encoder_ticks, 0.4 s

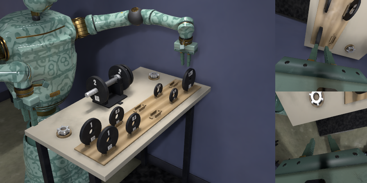R joints 116 58 -105 116 -115 103 -74, 449 -266 135, -1 0 -100, 99 15 -1, 44. L joints 119 49 -122 46 -110 106 -117, 576 549 162, -4 12 -99, -97 -23 1, 22. Torso joints 272. Base. Camera 1492 -661 809, -64 60 -48, 69 72 -2
3366,2705,852,3370,737,3216,1209,44,3401,2605,657,2573,802,3250,722,22,272,0,0,2048

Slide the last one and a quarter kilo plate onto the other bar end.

3366,2705,852,3369,738,3216,1208,44,3367,2571,664,2486,820,3231,633,22,272,0,0,2048
